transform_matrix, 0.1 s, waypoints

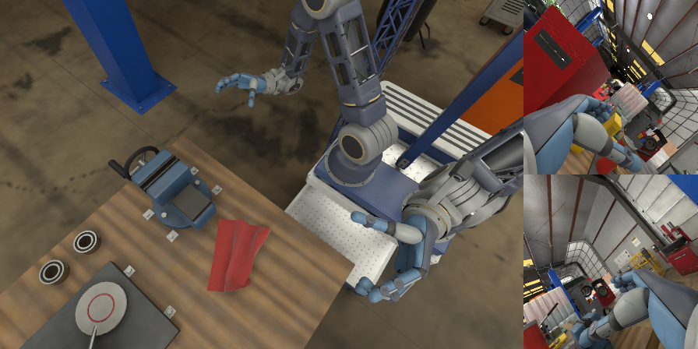R 328 -493 1076, 96 25 12, 22 -94 26, 81, tips 13 -10 103, 18 89 104, 3 90 105, -11 90 102. L 578 -35 1304, 64 -75 17, -76 -65 -1, 78, tips 13 10 103, 16 -89 104, 3 -71 103, -11 -77 103. Camera 723 -105 1664, -37 -26 -89, -62 78 3
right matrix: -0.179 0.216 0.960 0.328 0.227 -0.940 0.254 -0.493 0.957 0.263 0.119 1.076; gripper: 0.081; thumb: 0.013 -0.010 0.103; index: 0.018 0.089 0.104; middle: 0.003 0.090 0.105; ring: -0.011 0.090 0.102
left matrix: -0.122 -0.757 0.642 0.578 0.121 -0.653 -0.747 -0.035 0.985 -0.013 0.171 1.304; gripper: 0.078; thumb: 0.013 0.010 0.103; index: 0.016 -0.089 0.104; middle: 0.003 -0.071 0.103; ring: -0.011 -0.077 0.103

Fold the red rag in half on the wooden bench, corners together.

right matrix: -0.180 0.216 0.960 0.329 0.227 -0.940 0.254 -0.493 0.957 0.264 0.120 1.076
left matrix: -0.122 -0.757 0.642 0.579 0.121 -0.653 -0.747 -0.035 0.985 -0.014 0.172 1.304; gripper: 0.061; index: 0.014 -0.089 0.104; middle: 0.005 -0.036 0.066; ring: -0.009 -0.032 0.059
